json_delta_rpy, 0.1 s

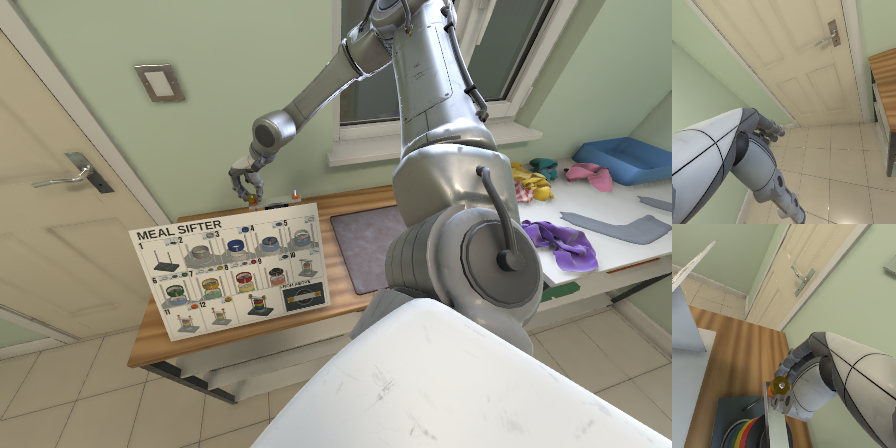R 638 -326 205, 0 0 -100, 93 37 0, 21, tips 15 31 134, 26 68 136, 7 67 136, -12 46 60. L 491 448 372, 0 0 -100, -100 0 0, 104, tips 9 10 133, 25 -112 135, 6 -113 135, -11 -113 131. Base. Head -51 45. Camera 106 -64 627, 44 -55 -71, -78 -62 0

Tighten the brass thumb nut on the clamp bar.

{"right": {"grip": 0.07, "thumb": {"thumb_x": 0.5, "thumb_y": -4.1, "thumb_z": 1.0}, "index": {"index_x": 0.5, "index_y": 3.0, "index_z": 1.0}, "middle": {"middle_x": 0.0, "middle_y": 2.6, "middle_z": 1.0}}}
